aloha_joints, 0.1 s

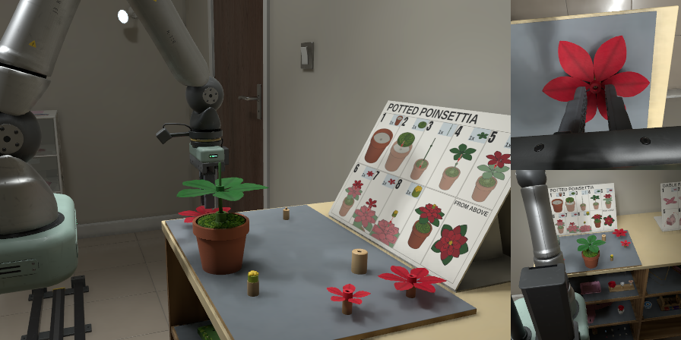R joints -9 18 -3 132 2 30 4, 405 39 888, 0 0 -100, 0 100 0, 20. Torso joints 505. Base. Camera 154 -940 1178, 34 92 -22, 94 -35 -1
[-0.159, 0.320, -0.058, 2.299, 0.033, 0.524, 0.077, 0.18, 0.505, 0.000, 0.000, 0.000]

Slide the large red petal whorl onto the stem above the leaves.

[-0.157, 0.333, -0.057, 2.301, 0.035, 0.510, 0.075, 0.18, 0.505, 0.000, 0.000, 0.000]
